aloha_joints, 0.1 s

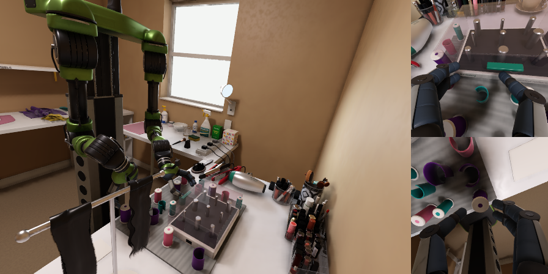R joints 24 -18 127 -139 104 -76, 346 -260 103, 0 0 -100, -42 -91 0, 46, tips 0 -32 146, 12 31 147, -12 31 147. L joints -44 -7 102 -5 -39 111, 506 -58 96, 82 12 -56, 1 -98 -19, 70, tips 0 44 146, 12 -43 146, -12 -43 146. Torso joints 616. Base. Camera 811 -703 593, -34 88 -32, 91 40 12
[-0.773, -0.119, 1.784, -0.088, -0.686, 1.935, 0.55, 0.000, 0.044, 0.146, 0.012, -0.043, 0.146, -0.012, -0.043, 0.146, 0.410, -0.313, 2.220, -2.420, 1.809, -1.333, 0.36, 0.000, -0.032, 0.146, 0.012, 0.031, 0.147, -0.012, 0.031, 0.147, 0.616, 0.000, 0.000, 0.000]

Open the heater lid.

[-0.757, -0.096, 1.793, -0.069, -0.723, 1.921, 0.56, 0.000, 0.044, 0.146, 0.012, -0.043, 0.146, -0.012, -0.043, 0.146, 0.410, -0.313, 2.220, -2.420, 1.809, -1.333, 0.36, 0.000, -0.032, 0.146, 0.012, 0.030, 0.147, -0.012, 0.030, 0.147, 0.616, 0.000, 0.000, 0.000]
